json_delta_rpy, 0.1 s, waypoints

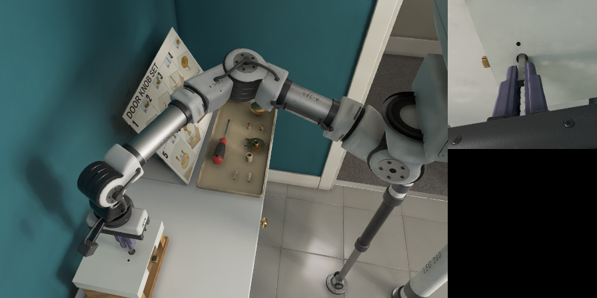R 782 223 168, 1 1 -100, 100 0 1, 7. Base. Camera 492 546 926, 13 -63 -76, -98 -19 -1

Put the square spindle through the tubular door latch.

{"arm": {"position": {"x": -0.1, "y": 0.1, "z": -1.5}, "rotation": {"roll": -0.4, "pitch": 0.1, "yaw": 0.6}, "grip": 0.00}, "base": {"forward": 0.2, "left": 0.4, "turn_left": 0.0}}
